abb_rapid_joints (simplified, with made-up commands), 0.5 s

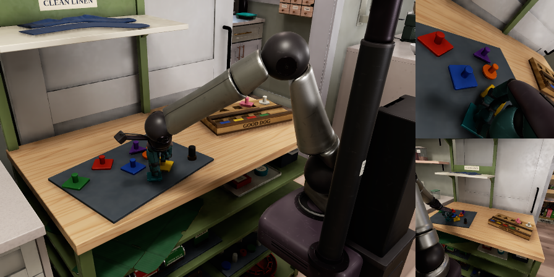R joints -66 27 -26 101 -36 48 97, 475 263 42, 3 -2 -100, 86 -51 3, 6, tips 15 38 123, 24 62 125, 6 55 123, -10 41 63, -21 40 57. Torso joints 600. Base. Camera -322 758 625, 67 -59 -45, -66 -75 2
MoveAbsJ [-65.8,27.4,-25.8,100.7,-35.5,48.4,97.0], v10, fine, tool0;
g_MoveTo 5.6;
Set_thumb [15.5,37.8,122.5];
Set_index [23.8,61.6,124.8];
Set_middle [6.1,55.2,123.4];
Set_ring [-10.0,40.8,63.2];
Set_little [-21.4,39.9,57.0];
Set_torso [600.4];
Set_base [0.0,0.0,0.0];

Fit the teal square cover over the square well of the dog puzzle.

MoveAbsJ [-62.6,19.0,-26.8,100.8,-35.9,50.9,87.9], v150, fine, tool0;
g_MoveTo 0.0;
Set_thumb [17.2,50.6,118.3];
Set_index [22.0,51.8,121.7];
Set_middle [5.4,52.1,122.5];
Set_ring [-10.0,40.6,58.7];
Set_little [-21.3,41.2,53.9];
